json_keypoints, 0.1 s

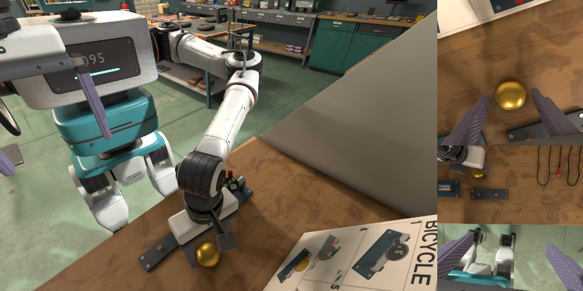R 353 -118 318, 0 0 -100, 0 -100 0, 128. L 524 40 34, 0 0 -100, -5 -100 0, 76. Base. Camera 715 -71 529, -62 47 -63, 61 79 -1
{"right": {"points": [353.2, -118.5, 438.5, 353.2, -44.4, 318.5, 353.1, -192.4, 318.4]}, "left": {"points": [524.5, 40.2, 153.8, 522.2, -7.6, 33.8, 526.7, 88.2, 33.8]}, "base": [0.0, 0.0, 0.000]}

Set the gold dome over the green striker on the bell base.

{"left": {"points": [524.1, 39.5, 139.6, 521.8, -8.4, 19.6, 526.3, 87.4, 19.6]}, "base": [-0.2, 0.0, 0.000]}
